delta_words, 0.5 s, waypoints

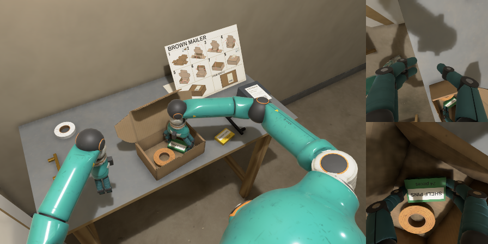R -7 905 706, 3 99 10, 91 2 -41, 75, tips 0 -49 146, 12 43 147, -12 43 146. L -253 793 463, -5 99 9, -26 -10 96, 40, tips 0 29 146, 12 -28 147, -12 -28 147. Base. Camera 930, 1 74 68, 100 -1 0

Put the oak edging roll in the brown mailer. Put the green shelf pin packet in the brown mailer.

R down 4 tipaway 0 close 14t500504500i500497500m500497500 L right 0 close 1t500500500i500500500m500500500 B499500500
